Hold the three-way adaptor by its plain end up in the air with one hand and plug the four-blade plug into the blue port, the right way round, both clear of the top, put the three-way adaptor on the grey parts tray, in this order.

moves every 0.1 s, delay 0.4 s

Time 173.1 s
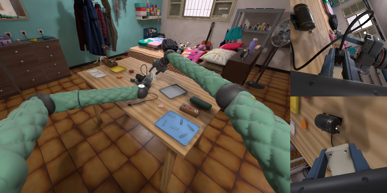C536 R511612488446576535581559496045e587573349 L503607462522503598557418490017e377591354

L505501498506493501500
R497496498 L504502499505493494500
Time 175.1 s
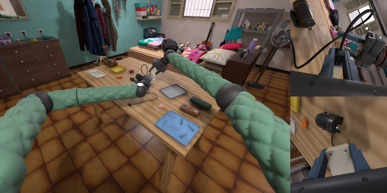C536 R511611487445576535581559499044e587574349 L503607462525507596559420490017e376587355

hold
L501497499501499500500
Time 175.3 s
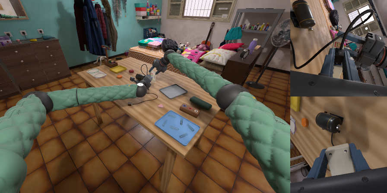C536 R511611487445576535581559500044e587574349 L503607462525506597559420490017e376587355

R501497498500501500500 L501498499501498500527
L501498499501498500500
hold
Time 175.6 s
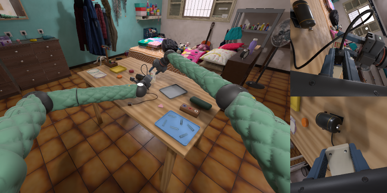C536 R511611487445576535581559500044e587574349 L503607462525507597559420490017e376587355

hold
L500498497
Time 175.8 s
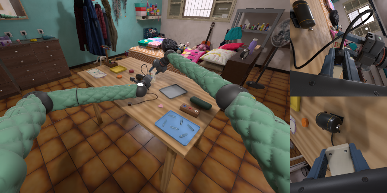C536 R511611487445576535581559500044e587574349 L503607462525506597559420490017e376587355

L498498490
R502497498 L495497481
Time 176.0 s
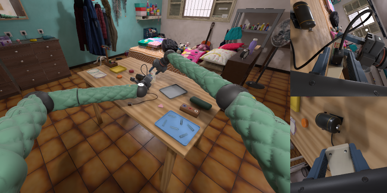C536 R511612487445576535581559500044e587574349 L503607462523506597559420491044e377588355

R508498496499502499500 L487495472e485501491
R515499494498503497500 L480492466e477497487
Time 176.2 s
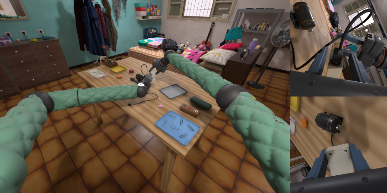C536 R511612487445576535581559500044e587574349 L503607462523506597559420491044e377588355

R525500492497505495500e504494500 L474490466e473496483
R532502490496508493500 L471490468e471497481
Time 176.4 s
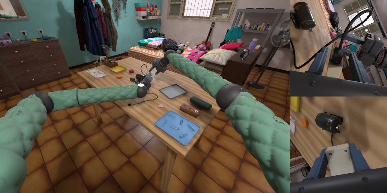C536 R511612487445576535581559500044e587574349 L503607460523506597559420491044e376588355

R536503489495510491500 L472490471e472495481
R535505489494510489500 L476491476
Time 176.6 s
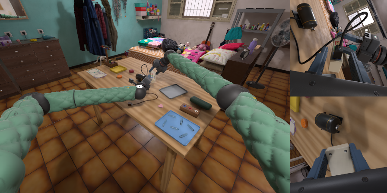C536 R512612487446576536581558498044e589574348 L500606455523506597559420491044e372587352

R536506490493511489500 L482493482
R533506490493511489500 L489496488
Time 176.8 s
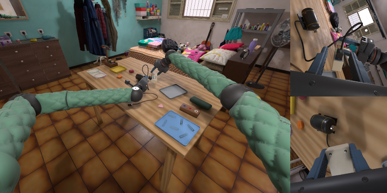C536 R517613486450579536583555495044e593572348 L495604447523506597559420491044e365586348

R534508489494511489500 L495497493
R532508489494511489500
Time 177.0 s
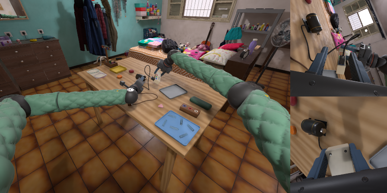C536 R524614484458583537586549487044e598570347 L488603441523506597559420491044e358585344

R531508489494511489500e491493504
R530508489494511490500
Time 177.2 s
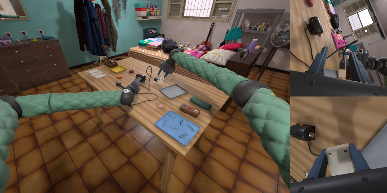C536 R532615482469588536589541477044e602567346 L484601437523506597559420491044e354584341

R531509489494511490500 L500498499
R532511489494511489500
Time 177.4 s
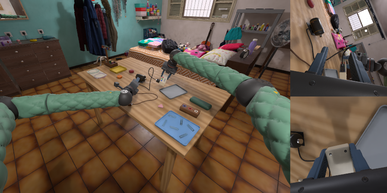C536 R539618480479592534589532468044e604566345 L483601436523506597559420491044e352583339

R530514489494510490500
R526515490495508492500
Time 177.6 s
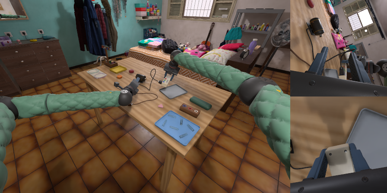C536 R546620478490594531589523460044e605563345 L483601436523506597559420491044e352583339

R518513493497505496500
R512509495e490507504
